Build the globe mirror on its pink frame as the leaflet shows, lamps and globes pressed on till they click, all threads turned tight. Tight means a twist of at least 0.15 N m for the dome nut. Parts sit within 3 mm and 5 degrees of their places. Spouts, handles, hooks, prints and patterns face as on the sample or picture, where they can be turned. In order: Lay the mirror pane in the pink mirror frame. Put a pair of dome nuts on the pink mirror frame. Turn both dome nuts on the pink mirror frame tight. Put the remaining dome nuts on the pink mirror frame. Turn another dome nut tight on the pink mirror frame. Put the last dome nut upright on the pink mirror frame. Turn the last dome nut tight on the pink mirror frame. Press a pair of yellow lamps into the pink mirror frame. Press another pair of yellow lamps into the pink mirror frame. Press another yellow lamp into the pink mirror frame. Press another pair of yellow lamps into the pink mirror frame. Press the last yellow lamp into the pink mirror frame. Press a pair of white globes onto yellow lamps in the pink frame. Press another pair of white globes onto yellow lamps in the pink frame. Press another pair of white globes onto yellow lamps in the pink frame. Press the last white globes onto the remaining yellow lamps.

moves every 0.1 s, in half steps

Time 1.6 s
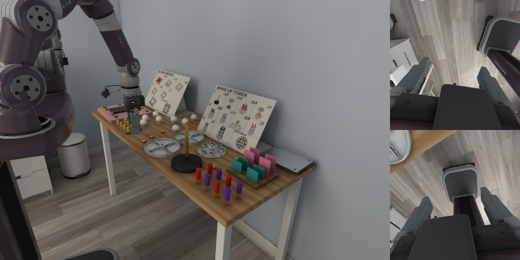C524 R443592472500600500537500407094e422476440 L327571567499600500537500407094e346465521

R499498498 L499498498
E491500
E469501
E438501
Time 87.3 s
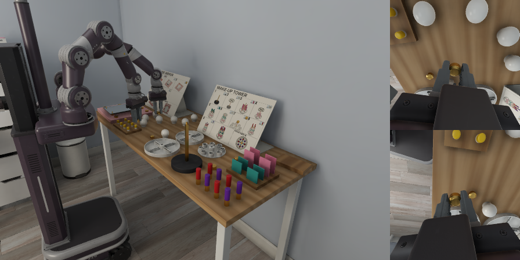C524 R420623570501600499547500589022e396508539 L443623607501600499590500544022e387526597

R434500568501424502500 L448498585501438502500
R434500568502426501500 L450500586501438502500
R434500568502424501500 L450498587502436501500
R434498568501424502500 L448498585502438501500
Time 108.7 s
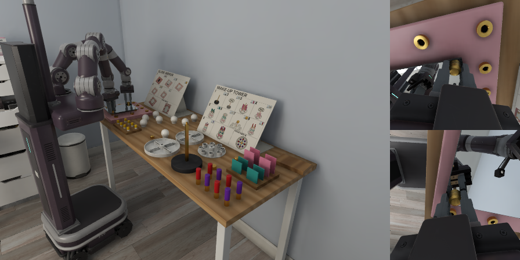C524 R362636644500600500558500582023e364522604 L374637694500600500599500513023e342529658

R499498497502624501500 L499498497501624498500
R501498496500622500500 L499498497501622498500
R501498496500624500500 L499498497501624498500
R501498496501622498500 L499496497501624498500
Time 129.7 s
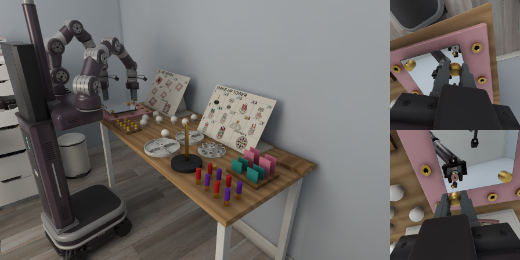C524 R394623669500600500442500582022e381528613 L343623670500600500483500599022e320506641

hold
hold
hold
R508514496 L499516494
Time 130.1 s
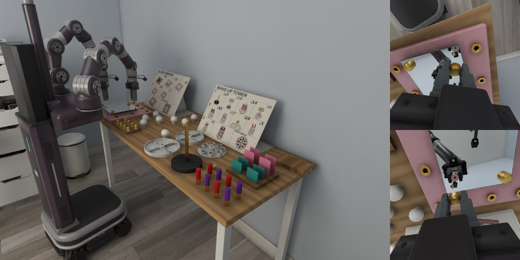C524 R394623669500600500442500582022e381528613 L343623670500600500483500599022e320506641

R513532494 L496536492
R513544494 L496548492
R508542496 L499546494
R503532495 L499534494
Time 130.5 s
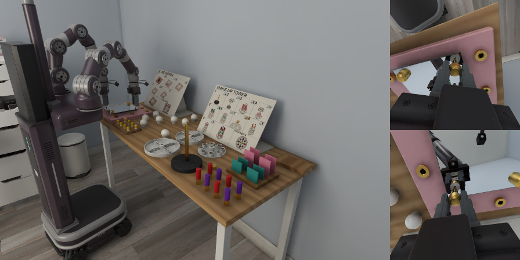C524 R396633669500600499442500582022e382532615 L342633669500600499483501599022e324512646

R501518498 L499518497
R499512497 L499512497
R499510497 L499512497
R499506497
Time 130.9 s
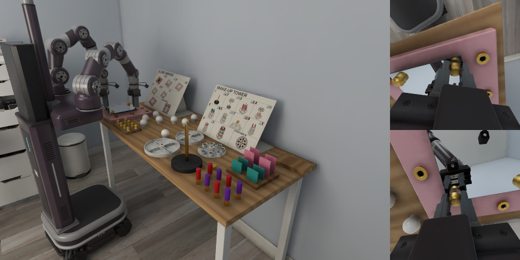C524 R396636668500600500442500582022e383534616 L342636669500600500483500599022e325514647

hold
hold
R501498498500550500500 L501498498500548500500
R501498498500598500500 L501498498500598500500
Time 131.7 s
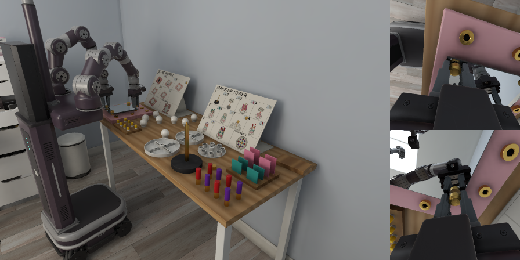C524 R396636668500600500538500592022e383535616 L342636669500600500574500567022e325514648

R500498500500622500500 L501498498500622500500
R499498497500622500500 L501498498501622498500
R502498497500620500500 L501498498501622498500
R499498497500622500500 L501498498501622498500
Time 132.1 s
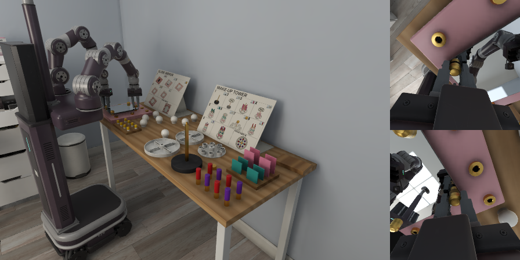C524 R396636668500600500598500519022e383535616 L342636669500600500596500474022e326514648

R499498497500622500500 L501498498501622498500
R499500497500622500500 L501498498501622498500
R501498498500622500500 L501498498500622500500
R501498498500622500500 L501498498500622500500
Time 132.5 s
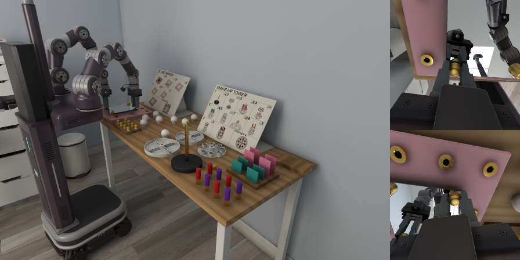C524 R396636668500600499583500444022e383535616 L342636669500600500550500413022e326515648

R500500500501622498500 L501498498500622500500
R499500497501620498500 L501498498501620498500
R499498497500620500500 L501498498501620498500
R501498498500622500500 L501498498500622500500
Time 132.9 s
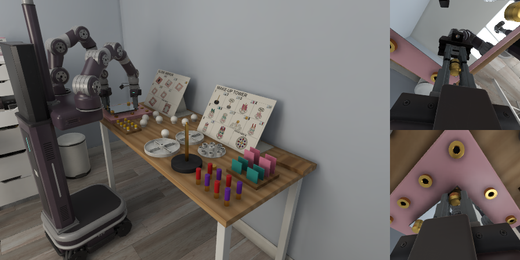C524 R396636668500600499498499400022e383535616 L342636669500600500455500411022e326515648

R501498498501622498500 L501498498500622500500
R499500497501622498500 L501498498501622498500
R499498497503622499500 L501498498501622498500
R501498498502622501500 L501498498500622500500
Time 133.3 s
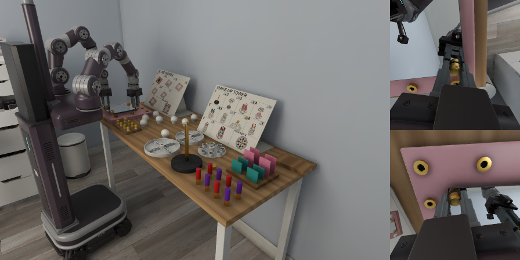C524 R396636668500600500421500439022e383535616 L342637669500600500402500479022e326515648

R501498498500622500500 L501498498501622498500
R498498499500612500500 L501498498501612498500
R498498499501572498500 L501498498500572500500
R499498497500528500500 L501498498500528500500
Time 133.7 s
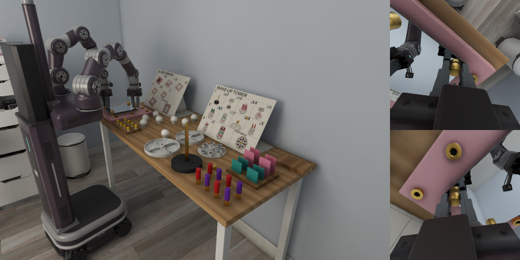C524 R396636669500600500400500499022e383535616 L342637669500600500410500543022e326515648

hold
R501498498500500500500
hold
R501500498500492500511 L501498498501492498511
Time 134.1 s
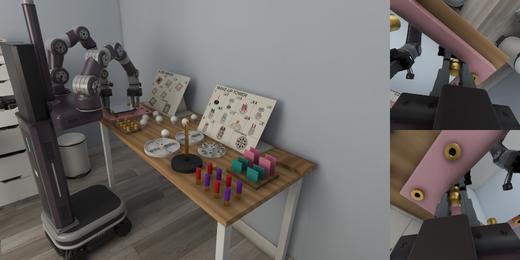C524 R396636669500600500400500499022e383535616 L342637669500600500410500543022e326515648

R499500497500452500500 L501498498501450498500
R499498497500406500500 L499498497500404500500
R499498497500382500500 L499498497499382502500
R501498498500378500500 L499498497500378500500
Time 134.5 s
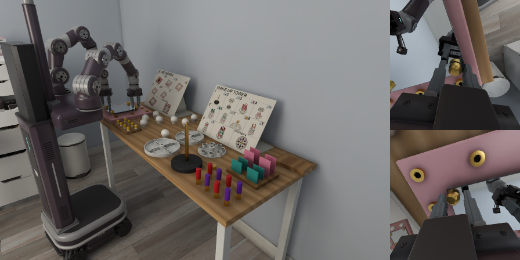C524 R396636668500600500422500437033e383535616 L342636669500600500403500477033e326515648

R501498498500378500500 L499498497500376500500
R499498497499378502500 L499498497500378500500
R499498497499378502500 L499498497500378500500
R501498498502378501500 L501498498500378500500
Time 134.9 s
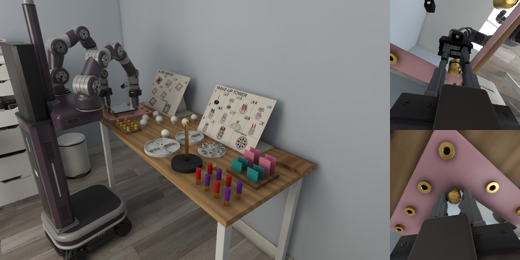C524 R396636668500600499489499401033e383535616 L342636669500600500447500415033e326514648

R501498498502378501500 L500498500500378500500
R499498497500378500500 L498498499499378502500
R498498499500376500500 L499498497499376502500
R498498499500376500500 L501498498500376500500
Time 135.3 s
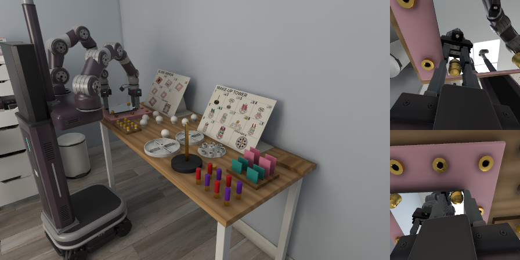C524 R396636669500600500578500437033e383535616 L342636669500600500543500410033e326514648

R499498497500378500500 L499498497500378500500
R499498497500376500500 L499498497500376500500
R499498497500376500500 L499498497500376500500
R501498498500378500500 L501498498500378500500
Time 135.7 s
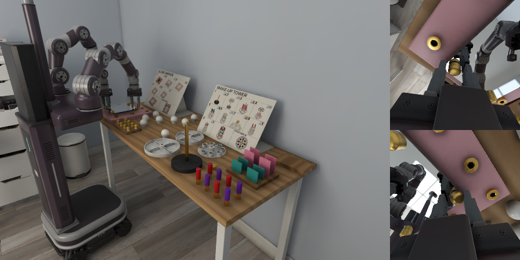C524 R396636669500600500598500522033e383535616 L342636669500600500597500478033e326514648

R501498498500378500500 L501498498500378500500
R499498497500378500500 L499500497500378500500
R499498497500378500500 L499500497500376500500
R499498497500378500500 L498498499500378500500
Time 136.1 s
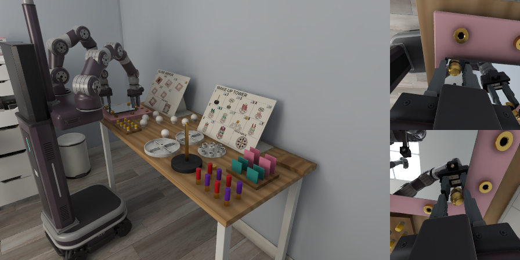C524 R396636668500600500554500584033e383535616 L342637669500600500585500553033e326514648

R501498498500378500500 L501498498500380500500
R500498500500376500500 L499498497500376500500
R498498499500378500500 L499498497500378500500e497502498
R499498497500394500467 L499498497500394500467
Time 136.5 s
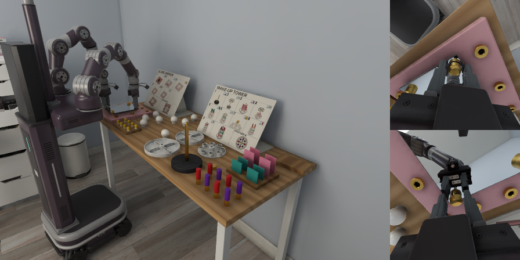C524 R396636669500600499459501591033e383535616 L342637669500600500503500600033e326514648

R499498497500476500500 L499498497500476500500
R501498498503566499500 L501498498500566500500
R499500497501614498500 L501498498500614500500
R499498497500624500500 L501498498500624500500
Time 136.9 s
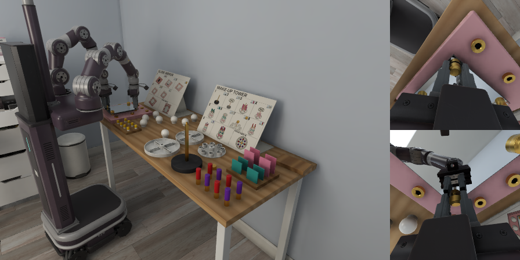C524 R396636669500600500503500600022e383535616 L342637669500600500546500589022e326514648

R499498497500624500500 L501498498501624498500
R501500498500624500500 L501498498501624498500
R501500498500624500500 L501498498501624498500
R500500500500622500500 L501498498501624498500
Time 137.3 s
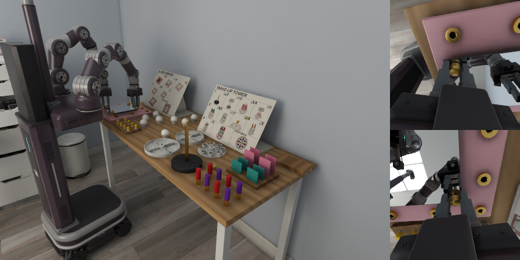C524 R397636668500600499581500559022e383535616 L342637669500600500598500519022e326515648

R497500501501622498500 L501496498501622498500
R497500501503622499500 L501496498500622500500
R499500502503622499500 L501496498500622500500
R499502502502624501500 L501496498500624500500
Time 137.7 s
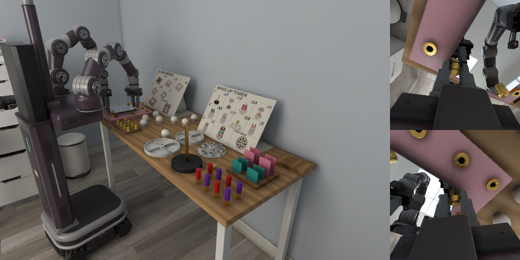C524 R396635668500600499597499475022e383535615 L342637669500600500576500435022e326515648

R498502503503624499500 L501496498501624498500
R499504504503624499500 L501496498501622498500
R501504503503622499500 L501496498500622500500
R502504501503622499500 L501496498500622500500
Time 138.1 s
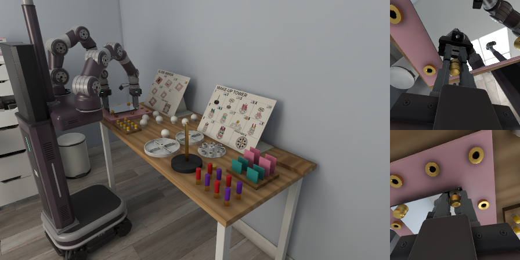C524 R396635668500600499541499409022e383535616 L342637669500600500497500400022e326515648

R500504500501624498500 L501496498500624500500
R500504500501624498500 L501496498500624500500
R500504500501624498500 L501496498500624500500
R500504500501624498500 L501496498500624500500
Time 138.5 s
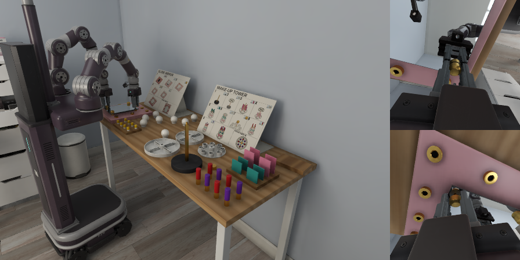C524 R396635668500600499464499407022e383535616 L342637669500600500427500431022e326515648

R503502499501624498500 L501496498500624500500
R503502499501624498500 L501496498501622498500
R501502498501622498500 L501496498501622498500
R499502497501614498500 L501496498501614498500
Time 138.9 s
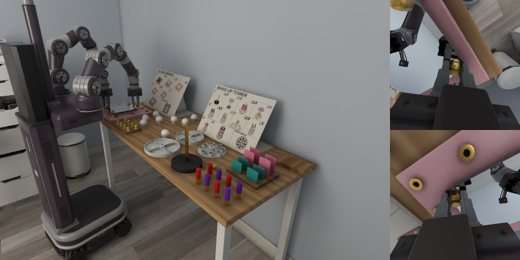C524 R396635669500600499405500470022e383535616 L342637669500600500401500514022e326515648

R499502497501574498500 L501496498500574500500
hold
R499500497500504500500
hold
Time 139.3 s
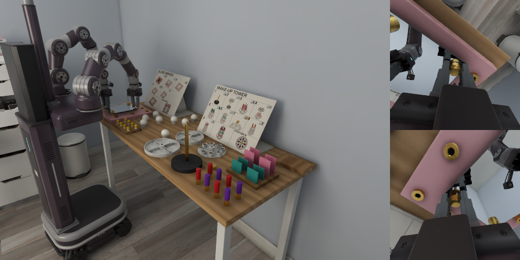C524 R396635669500600500400500503022e383535616 L342637669500600500411500545022e326515648

R499500497500492500511 L501496498501492498511
R499500497500450500500 L501496498500450500500
R499500497500404500500 L499498497500404500500
R501498498500382500500 L499498497500382500500
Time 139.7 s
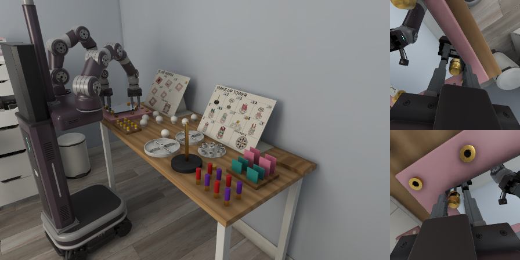C524 R396636669501600500409500458033e382535616 L342636669500600500400500501033e326515648

R501498498499378502500 L498498496500378500500
R499498497499376502500 L499498497500376500500
R499498497502376501500 L499498497500376500500
R499498497502376501500 L499498497499376502500
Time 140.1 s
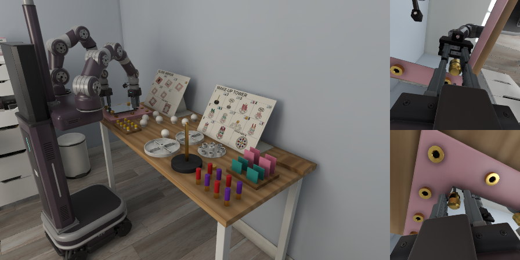C524 R396636669500600500476500403033e383535616 L342636669500600500437500423033e326514648

R501498498500378500500 L499498497499378502500
R501498498500376500500 L501500498500378500500
R499498497500376500500 L499500497500376500500
R499498497500378500500 L499498497500376500500
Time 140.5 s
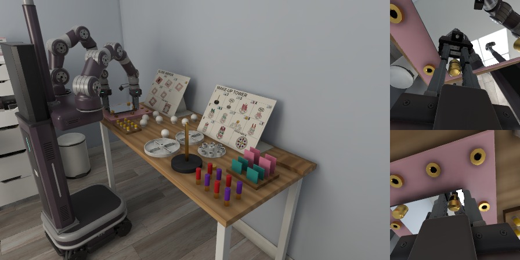C524 R396636668500600500561500421033e383535615 L342636669500600500521500402033e326514648

R499498497500378500500 L499498497500376500500
R501498498500376500500 L499498497500376500500
R501498498498378499500 L498498499500378500500
R499498497498376499500 L500498500500378500500
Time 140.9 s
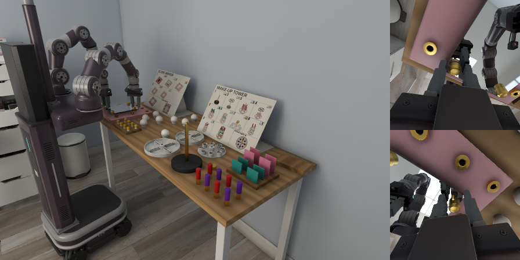C524 R396636669500600500600500498033e383535615 L342636669500600500590500456033e326514648

R498498499500376500500 L501498498500376500500
R498498499500378500500 L501498498500378500500
R501498498500376500500 L499498497500376500500
R499498497500376500500 L499498497500376500500
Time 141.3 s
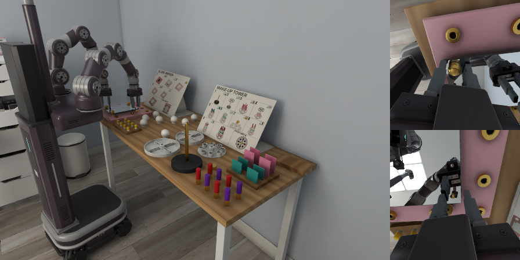C524 R396636669500600500564500577033e383535616 L342636669500600500591500542033e326514648

R499498497500376500500 L499498497500376500500
R499498497500376500500 L501498498500378500500
R501498498500378500500 L501498498500378500500
R501498498500378500500 L501498498500376500500
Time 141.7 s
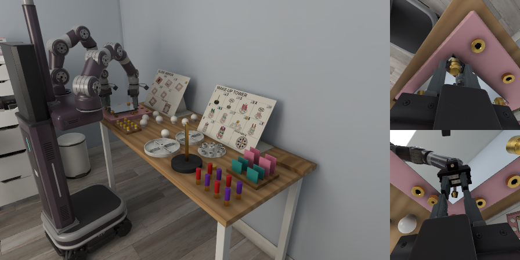C524 R396636669500600500480500598033e383535615 L342636669500600500524500597033e326514648

R499500497500394500467 L499498497500392500467
R499498497500474500500 L498498499500476500500
R499498497500566500500 L498498499500566500500
R499500497500614500500 L498498499501614498500
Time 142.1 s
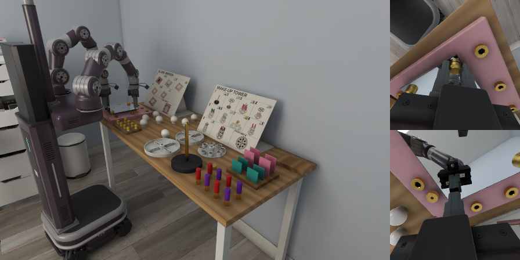C524 R396636668500600500481500598000e383535615 L342636669500600500524500597023e326514648

R500500500500624500500 L498498499501626498500
R500500500500624500500 L498498499500626500500
R499500497500624500500 L500498500502626501500
R499498497501624498500 L500498500503626499500
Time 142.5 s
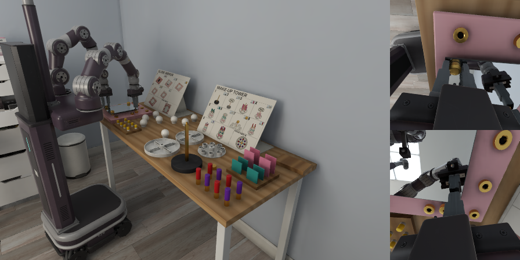C524 R396636668500600500565500576000e383535616 L342636669500600500591500541023e326514648

R498500499501624498500 L500498500501626498500
R500500500500624500500 L500498500501624498500
R501500498500624500500 L500498500501624498500
R501500498500622500500 L500498500501622498500
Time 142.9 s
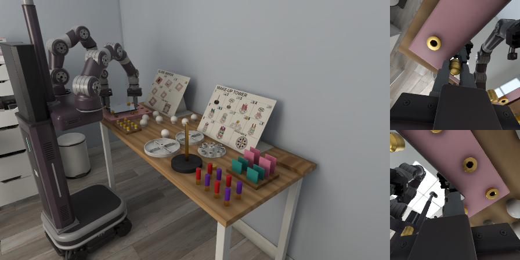C524 R396636668500600500600500497000e383535616 L342636669500600500589500454023e326514648

R498500499500624500500 L502498501501624498500
R498500499500624500500 L502498501501624498500
R499500497500622500500 L503498499501622498500
R501500498500622500500 L503498499501622498500
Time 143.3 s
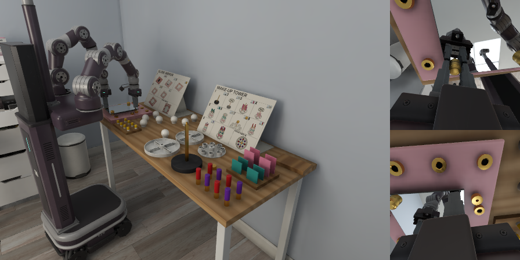C524 R396636668500600499560499420000e383535616 L342636669500600500520500402023e326514648

R501500498501622498500 L503498499500622500500
R501500498501624498500 L503498499500624500500
R499500497503622499500 L501498498501622498500
R501500498502622501500 L501498498501622498500
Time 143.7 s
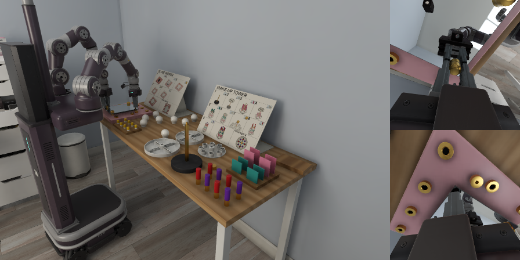C524 R396636668500600500475500403000e383535616 L342636669500600500436500423023e326514648

R501500498500624500500 L502498497501624498500
R501500498500622500500 L502498497501622498500
R498498499501622498500 L502498497501622498500
R499498497501624498500 L502498497501624498500
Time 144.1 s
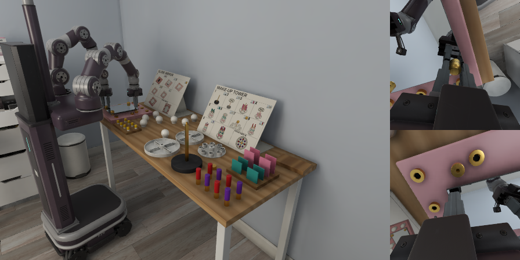C524 R396636669500600500414500448000e383535616 L342637669500600500400500490023e326514648

R499500497501616498500 L502498497501616498500
R501500498500574500500 L499498497498574499500
R501500498500528500500 L499498497498528499500
hold
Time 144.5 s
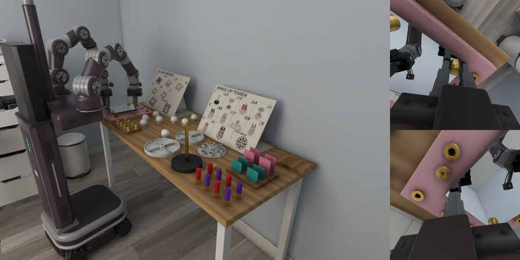C524 R396636669500600499400500502000e383535616 L342637669500600500411500545023e326515648

hold
R499500497500450500533 L499498497500450500510
R499500497500400500500 L499498497500400500500
R499498497500376500500 L499498497500376500500
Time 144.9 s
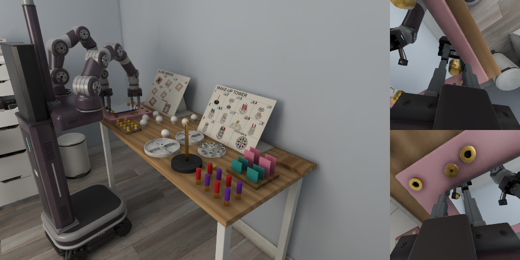C524 R396636668500600499410500457033e383535616 L342637669500600500400500500033e326514648

R500496500502376501500 L499498497500378500500
R500498500502378501500 L499498497500378500500
R499498497500376500500 L501498498500376500500
R499498497500376500500 L501498498500376500500
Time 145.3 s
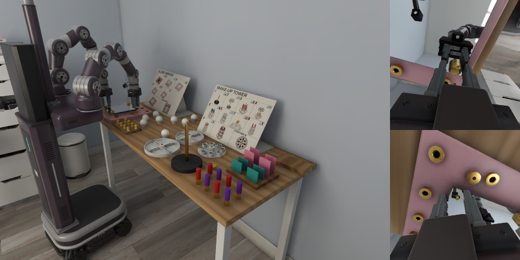C524 R396636669500600500477500403033e383535615 L342636669501600500438500422033e326514648

R499498497499376502500 L499498497499378502500
R501498498499378502500 L499498497499378502500
R501498498500378500500 L501498498500378500500
R499498497500376500500 L501498498500376500500
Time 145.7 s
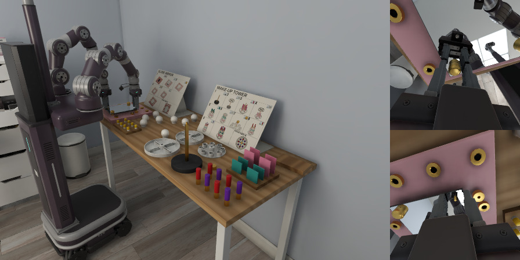C524 R396636669500600500562500421033e383535616 L342636669500600500522500402033e326514648

R499498497500376500500 L501498498500376500500
R499498497500378500500 L499498497499376502500
R501498498500376500500 L499498497499376502500
R499498497500376500500 L499498497500376500500
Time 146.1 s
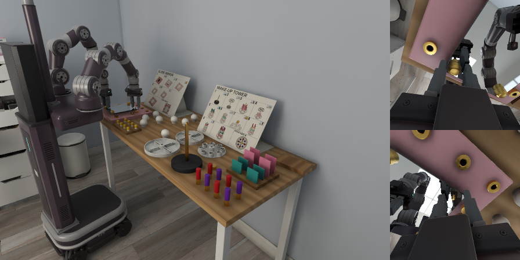C524 R396636669500600500600500499033e383535615 L342636669500600500590500456033e326514648

R499498497500378500500 L499498497500378500500
R498498499500378500500 L498498499500378500500
R500500500500378500500 L498498499500378500500
R501500498500378500500 L501498498500378500500
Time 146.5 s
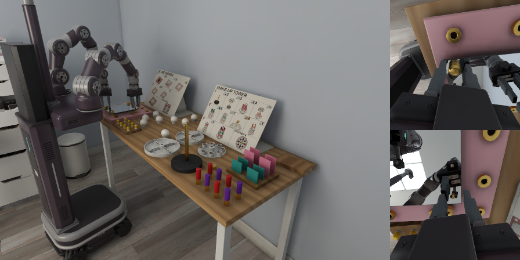C524 R396636669500600500563500577033e383535616 L342636669500600500590500543033e326514649

R499498497500378500500 L501498498500378500500
R499498497500376500500 L501500498499376502500
R499498497500378500500 L499500497499378502500
R501498498500378500500 L499498497500378500500
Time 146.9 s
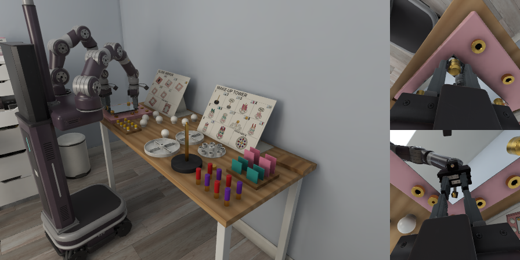C524 R396636669500600500479500598033e383535616 L342637669500600499523501597033e327514649

R501498498500394500467 L499498497502394501467
R499498497500476500500 L499498497500476500500
R499498497500566500500 L501498498501568498500
R499500497500614500500 L501498498501614498500
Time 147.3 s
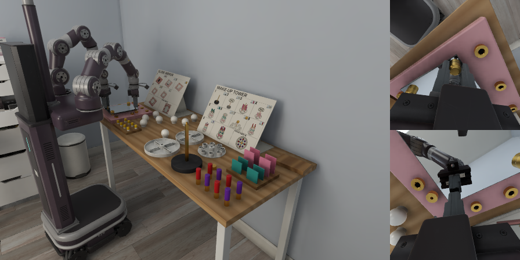C524 R396636668500600500480501598000e383535616 L342636669500600500525500597022e327514649

R501500498500622500500 L501498498500622500500
R501500498500624500500 L501498498500622500500
R499500497501624498500 L501498498501622498500
R499500497501624498500 L501498498501624498500
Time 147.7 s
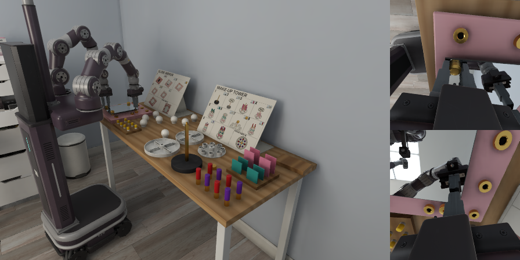C524 R396636668500600500565500576000e383535616 L342637669500600499591500541022e327514649

R499500497500622500500 L501498498501624498500
R501500498500622500500 L501498498501622498500
R500500500500624500500 L501498498501622498500
R500500500500624500500 L501498498501622498500
